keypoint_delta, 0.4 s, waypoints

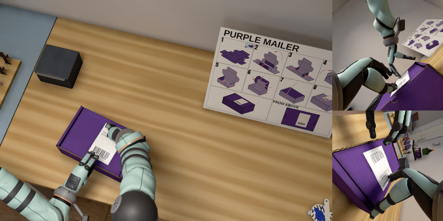R -136 1253 454, 29 90 33, -87 10 49, 81, tips 13 -11 103, 18 90 104, 4 90 105. L -225 1236 367, 33 64 69, -28 77 -58, 22, tips 13 -22 105, 18 -56 105, 4 -57 105. Base. Camera 1346, -1 92 39, 100 1 0

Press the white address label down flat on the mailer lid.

R500504501502498497502501498i502494502m500499500 L481527470501504497504498502t500500500i500500500m500500500 B500500500
